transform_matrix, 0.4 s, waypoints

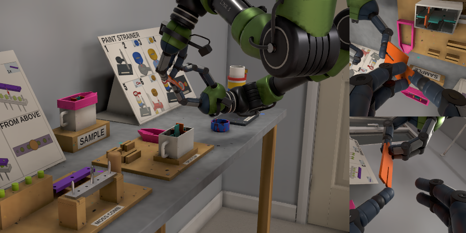R 494 -71 197, 45 67 60, -32 -50 80, 30, tips 0 -28 147, 12 19 147, -12 19 147. L 484 18 219, 44 -34 -83, 1 93 -38, 0, tips 0 9 146, 12 -10 146, -12 -4 143. Camera -154 1020 435, 50 -82 -26, -85 -53 1
right matrix: -0.835 -0.321 0.448 0.494 0.551 -0.503 0.666 -0.071 0.012 0.802 0.597 0.197; gripper: 0.030; thumb: 0.000 -0.028 0.147; index: 0.012 0.019 0.147; middle: -0.012 0.019 0.147
left matrix: -0.896 0.010 0.443 0.484 -0.160 0.925 -0.344 0.018 -0.413 -0.380 -0.828 0.219; gripper: 0.000; thumb: 0.000 0.009 0.146; index: 0.012 -0.010 0.146; middle: -0.012 -0.004 0.143

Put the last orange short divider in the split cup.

right matrix: -0.683 -0.674 0.282 0.497 0.343 0.045 0.938 -0.083 -0.645 0.737 0.201 0.196; gripper: 0.021; thumb: 0.000 -0.019 0.145
left matrix: -0.861 -0.048 0.507 0.452 -0.093 0.994 -0.064 0.031 -0.500 -0.103 -0.860 0.174; thumb: 0.000 -0.022 0.126; index: 0.012 0.017 0.133; middle: -0.012 0.013 0.134
